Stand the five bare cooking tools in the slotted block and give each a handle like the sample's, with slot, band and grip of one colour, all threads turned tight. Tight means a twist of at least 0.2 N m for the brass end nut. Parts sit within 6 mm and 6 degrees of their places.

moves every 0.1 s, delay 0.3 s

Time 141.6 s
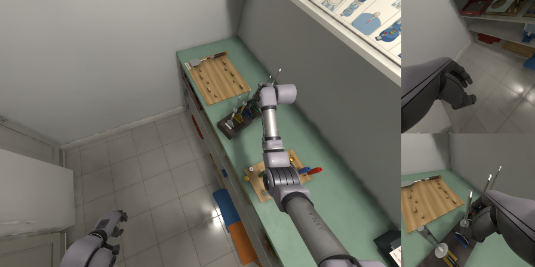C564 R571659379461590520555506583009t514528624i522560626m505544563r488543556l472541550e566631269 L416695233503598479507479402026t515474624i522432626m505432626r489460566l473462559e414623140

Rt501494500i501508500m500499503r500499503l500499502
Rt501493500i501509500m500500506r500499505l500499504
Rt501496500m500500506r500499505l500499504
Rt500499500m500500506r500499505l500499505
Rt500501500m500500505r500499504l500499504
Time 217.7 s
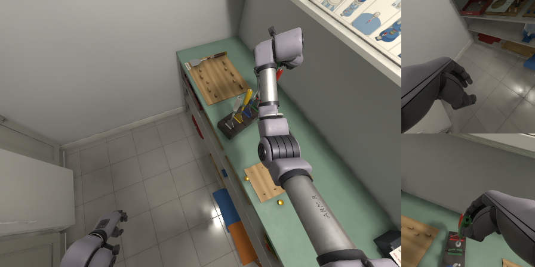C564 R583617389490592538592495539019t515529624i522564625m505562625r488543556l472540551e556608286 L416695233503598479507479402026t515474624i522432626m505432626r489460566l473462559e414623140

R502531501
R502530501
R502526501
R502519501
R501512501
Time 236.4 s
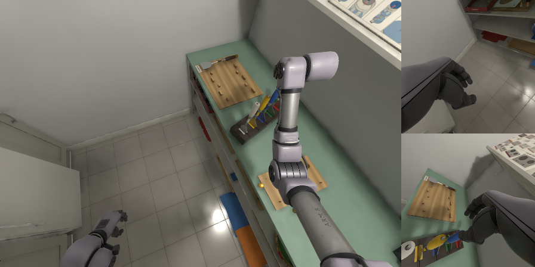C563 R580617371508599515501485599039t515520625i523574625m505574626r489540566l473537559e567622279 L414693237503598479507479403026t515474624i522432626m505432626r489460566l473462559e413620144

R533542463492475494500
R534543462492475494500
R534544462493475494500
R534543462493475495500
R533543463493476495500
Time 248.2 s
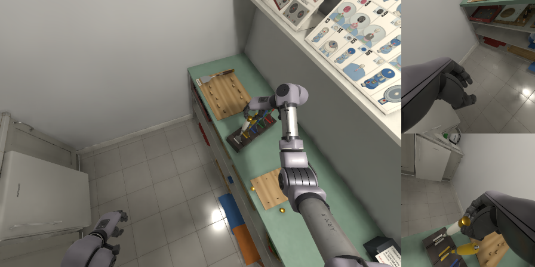C564 R562666354495600497408497540015t515532624i522565625m505559625r488543555l472540551e577628270 L415695235503598479507479402026t515474624i522432626m505432626r489460566l473462559e413622143

hold
hold
R499500500501500500500
R499501499502500499500
R498502498503500499500
R497502498503500499500
R497502498503500499500
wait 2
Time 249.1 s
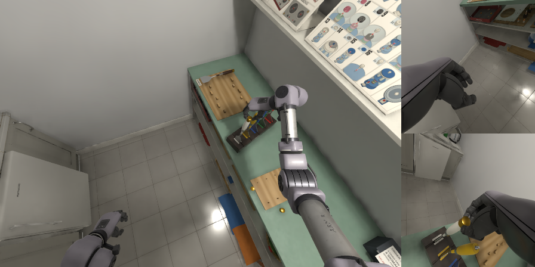C564 R562666354496600499408497540015t515532624i522565625m505559625r488543555l472540551e576630269 L415695235503598479507479402026t515474624i522432626m505432626r489460566l473462559e413622143

hold
R500500499500512500500t502514496i499490497m500497498
R500501499500525500500
R500501498500539500500m500496498
R501500498500548500500
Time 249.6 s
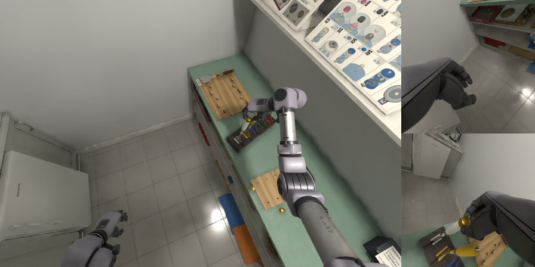C564 R561666354497600502408497540015t515532624i522565625m505559625r488543555l472540551e576631267 L415695236503598479507479402026t515474624i522432626m505432626r489460566l473462559e413622143

R500501497501554500500
R500501498501555500500
R499500498500554499500
R499500498500555499500
R498501498500554499500
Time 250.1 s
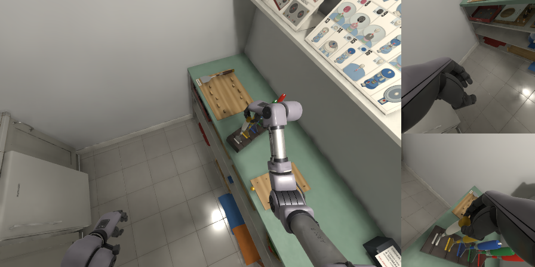C564 R562667353499600503456497590014t515532624i522565625m505560625r488543555l472540551e569642254 L415695235503598479507479402026t515474624i522432626m505432626r489460566l473462559e413622143

R498501499500555499500
R498501499499554499500
R498501499499553499500
R497501500499553499500
R497501500499554499500
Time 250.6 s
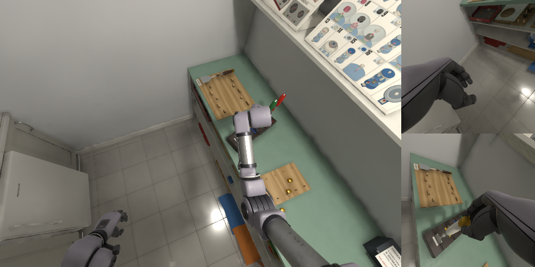C564 R561667352501600503551497586014t515532624i522565625m505559625r488543555l472540551e546643252 L415695235502598479507479402026t515474624i522432626m505432626r489460566l473462559e413622143

R498501500499554499500
R498501500499553499500
R499500500499544499500t504514496i499489497m500497499
R499500500499533500500
R500500499499519500500
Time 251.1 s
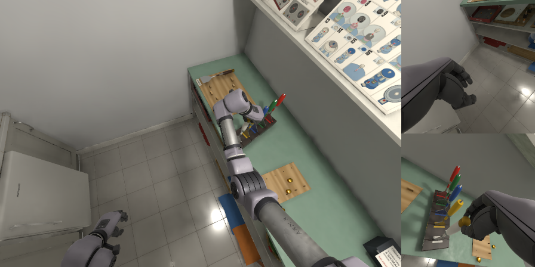C564 R560667352502600500600498506014t515532624i522565625m505559625r488543555l472540551e537629269 L415695236503598479507479402026t515474624i522432626m505432626r489460566l473462559e413622143

R500500499499508500500
hold
hold
R502501502501499502500t502511497i499492497m500498499
R503500504502498503500t501504499i500497499m500499500
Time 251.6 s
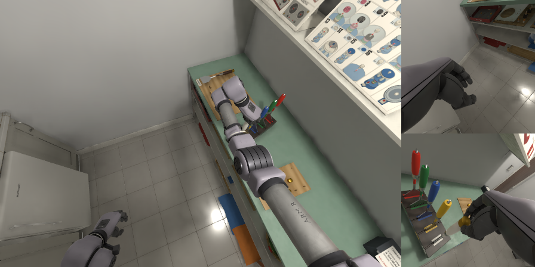C564 R560667352503600498590496457014t515532624i522565625m505559625r488543555l472540551e538613282 L415695235503598479507479402026t515474624i522432626m505432626r489460566l473462559e413622143

R503500503t500499500i500501500m500501500
R501500501501497501500
R500500501500487501500t500499500i500501500m500501500
R500501501500473500500i500501500m500501500
R499501500500457500500t500497500i500503500m500504500
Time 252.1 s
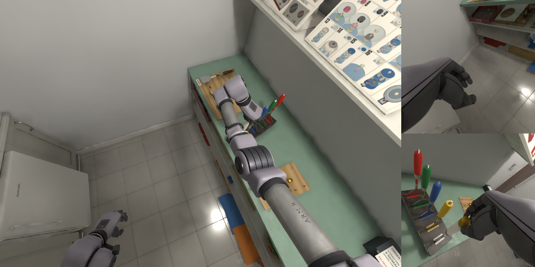C564 R561667353500600500591500458016t515531624i522565625m505560625r488543555l472540551e539614282 L415695235503598479507479402026t515474624i522432626m505432626r489460566l473462559e413622143

R499501499500446500500t500493500i501506500m500510500r500499503l500499502
R500500499500442500500t500493500i501507500m500510500r500499505l500499504
R500500499501440499500t500496500i500503500m500506500r500499505l500499504
R500500499501440500500m500501500r500499505l500499505
R500500499501439500500i500497500r500499505l500499504
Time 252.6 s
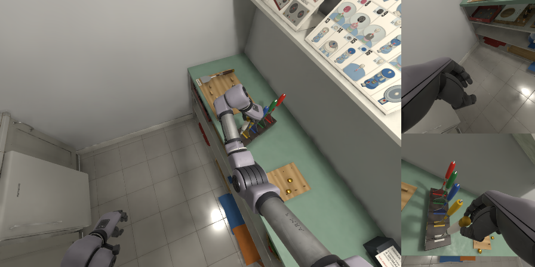C564 R560667353499600499599501514024t515528624i522569625m505565625r488543556l472540551e539629269 L415695235503598479507479402026t515474624i522432626m505432626r489460566l473462559e413622143

R501499500501440500500i500497500r500499505l500499504
R500499500501440500500r500499503
R500499500501440501500
R500499500500441501500
R500499500500440501500
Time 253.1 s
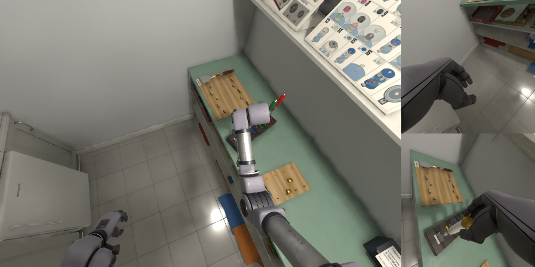C564 R560667353501600499533501594032t515524624i523571625m505570625r489541564l473538558e549643253 L415695236503598479506479402026t515474624i522432626m505432626r489460566l473462559e412622143

R500499500499439502500
R501499500499439502500
R501498501499439502500
R501499501500441502500
R501498501500443501500t500501500m500499500
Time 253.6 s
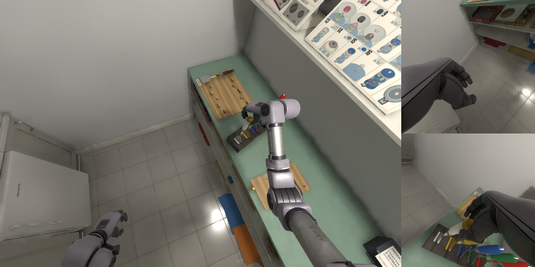C564 R560667352502600500432501574031t515524624i523570625m505570625r489540566l473538559e571639259 L415695235503598479506479402026t515474624i522432626m505432626r489460566l473462559e412622143

R500498500499451501500t500505500i500496500m500496500
R499498500499462500500i499493500m500492500
R499499499499477500500t500505500m500496500
Rt500504500m500495500
R500499499t500501500i500496500m500496500
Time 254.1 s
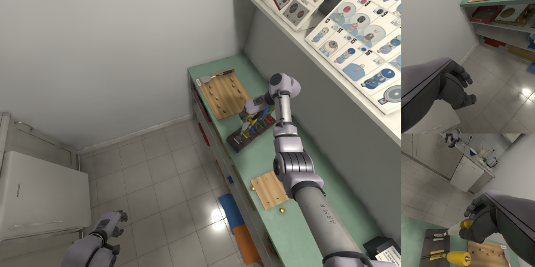C564 R561667353500600501402500481029t515525624i522570625m505569625r489540566l473538559e570616282 L415695236503598479507479402026t515474624i522432626m505432626r489460566l473462559e413622143

R500499500499502500500t500504498i500498499m500498499
R500500500500511500500t501510497i500495498m500497498r500500497l500500498
R500500500500523500500t501516495i500494497m500496497
R500501498500538500500i499493498m500495498r500500497l500500497
R500500500500549500500i499492498r500500497
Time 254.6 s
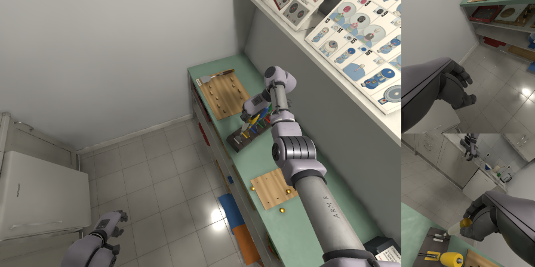C564 R561667352500600500407500462019t515528625i522563625m505562625r489540566l473538559e566607288 L415695235503598479507479402026t515474624i522432626m505432626r489460566l473462559e413622143

R499500499500554500500l500500498
R499500500500555501500t503512497r500500497l500500498
R499500500501555501500r500501497l500500498
R499500500501556500500
R499500500501556500500t503513496r500501497l500501498
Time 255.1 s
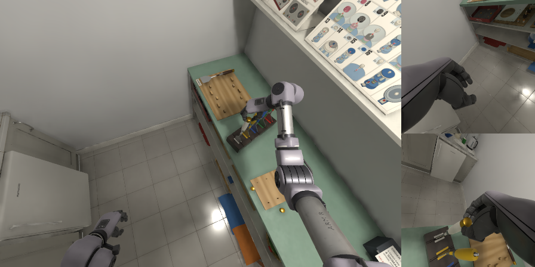C564 R561667352501600500405501531016t514531623i522563625m505562624r489540561l473538556e574630270 L415695235503598479506479402026t515474624i522432626m505432626r489460566l473462559e412622143

R499500501501556500500
R500500501501555500500
R500500501500555499500r500501499l500501498
R500500501500556499500
R499500501500554499500
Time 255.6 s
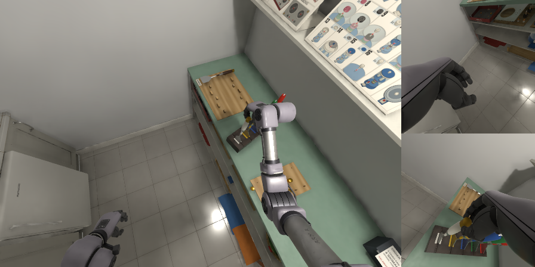C564 R560667352500600500475500597016t515531624i522563625m505561624r488541557l473539553e563643253 L415695235503598479507479402026t515474624i522432626m505432626r489460566l473462559e413622143

R499500501500556499500
R499500501499555499500
R500500501499556499500
R500500501499556499500
R500500500499556499500
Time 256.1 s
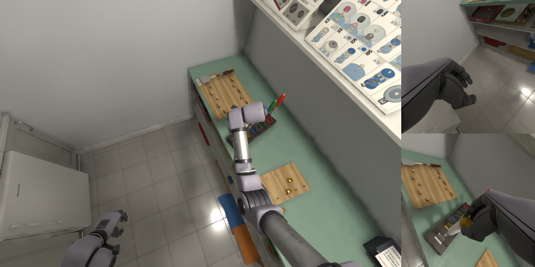C564 R560667353499600500568501574016t515531624i522564625m505561624r488542556l472540551e543640256 L415695235502598479507479402026t515474624i522432626m505432626r489460566l473462559e413622143

R500500500499553499500
R501500500499546499500
R501500499499536499500
R501500499499521500500
R500500499499508500500
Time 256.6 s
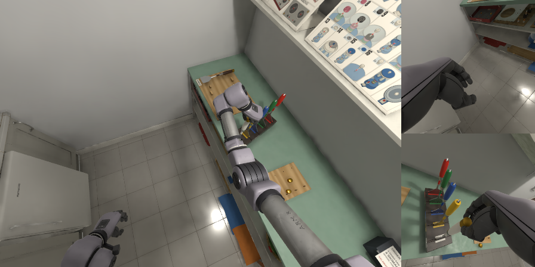C564 R560667353499600501599501483016t515531624i522564625m505561624r488542556l472540551e539623275 L415695235503598479507479402026t515474624i522432626m505432626r489460566l473462559e413622143

hold
hold
hold
R499500500t503510497i499493498m500496499
R499500499500499501500t501504499i500497499m500499499
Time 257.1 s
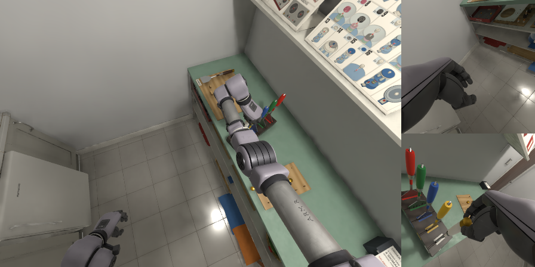C564 R561667353500600500587500451016t515531624i522564625m505561624r488542556l472540551e540610285 L415695235503598479507479402026t515474624i522432626m505432626r489460566l473462559e413622143

R499500499t500499500i500501500m500501500
R500500499500497500500
R500500501500488499500i500501500m500501500
R501500501500475500500t500499500i500501500m500501500
R500501501500461500500t500497500i500502500m500503500
R500501499500451500500t500495500i500504500m500504500
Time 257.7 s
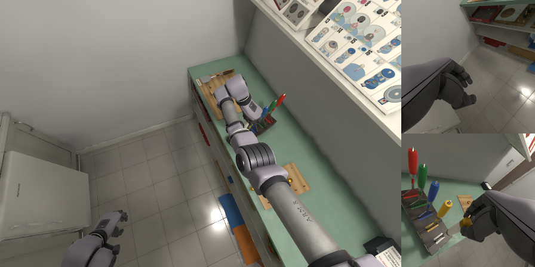C564 R560667353500600500589500455019t515529624i522565625m505563624r488542556l472540551e540612284 L415695236503598479507479402026t515474624i522432626m505432626r489460566l473462559e413622143

R500500499500447500500t500497500
R500500499501445499500i500502500m500503500r500499502l500499502
R500500500501445499500t500499500r500498505l500499504
R500500499501445500500m500502501r500498506l500498505
R500499500501444500500m500502501r500499506l500499505
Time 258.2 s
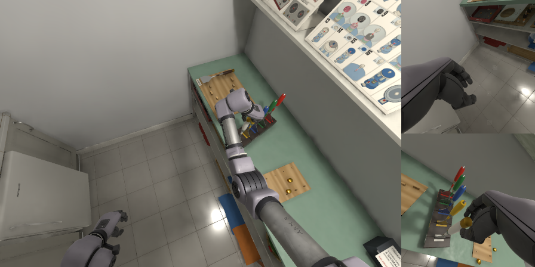C564 R560667353499600499595501532027t515525624i522569625m505567624r488542556l472540551e539631267 L415695235503598479507479402026t515474624i522432626m505432626r489460566l473462559e413622143

R500500500501445500500r500500505l500499504
R500500500500446501500l500500503
R501500500500444501500t500499501r500500502
R501499500500444501500r500500501
R500499500500444501500
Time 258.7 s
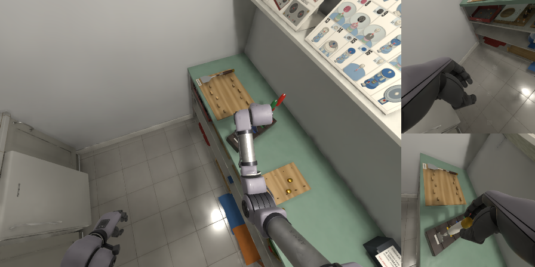C564 R560667353501600500525500597030t515525624i522570625m505569625r489540564l473538558e548643253 L415695235503598479506479402026t515474624i522432626m505432626r489460566l473462559e412622143

R500499500500445501500
R501500500499445502500
R501500500499445502500
R501498501499445501500
R501499500499446501500
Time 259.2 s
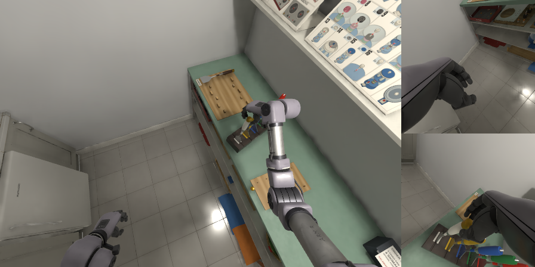C564 R560667352502600501432501573031t515524625i522570625m505570625r489540566l473538559e570640257 L415695235503598479506479402026t515474624i522432626m505432626r489460566l473462559e412622143

R500499501499446501500t500503500i500498500m500498500
R500498500499455501500t500506500i500495500m500495500
R500497500499465500500t500506500
R500499499499481500500t500506500i500495500m500495500
R499499499499493500500t500505500i500495500m500495500
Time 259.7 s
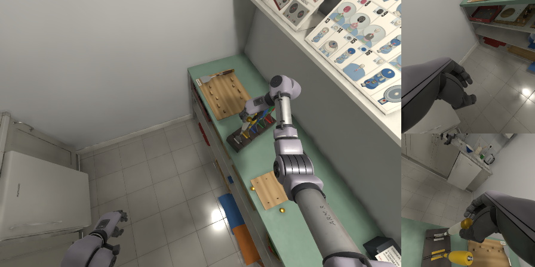C564 R561668353500600501401500484029t515525625i522569625m505569625r489540566l473538559e571621279 L415695235503598479507479402026t515474624i522432626m505432626r489460566l473462559e413622143

Rt500504499i500498500m500499500
R500500500499502499500t501509497i500496499m500497499r500500498l500500498
R500500501500513500500t502515494i500494497m500495497r500500497
R500500500500525500500t502515495i499493497m500494497l500500497
R501501498500539500500t502516495i499490497m500492497r500500497
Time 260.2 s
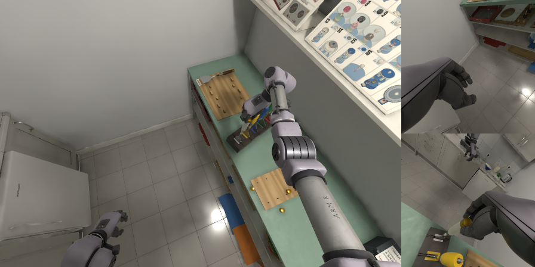C564 R561667352500600500408500461019t515530625i522564626m505563626r489540566l473538559e566607288 L415695235503598479507479402026t515474624i522432626m505432626r489460566l473462559e413622143

R500499500500549500500t502515496r500500497l500500498
R499500499500554501500l500500498
R499500500501556501500r500500497l500500498
R499500500501556501500
R499500500501556500500t503516495m500494498r500501497l500501498
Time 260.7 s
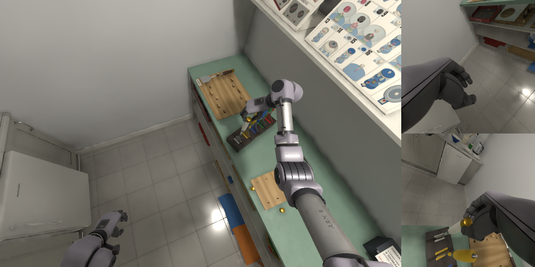C564 R561667352501600500402501522016t514531624i522564625m505562625r489540561l473538556e573625274 L415695235503598479506479402026t515474624i522432626m505432626r489460566l473462559e412622143

R499500501501556500500
R499500501501556500500
R500500501500555499500r500501499l500501498
R500500501500555499500
R499500501500555499500
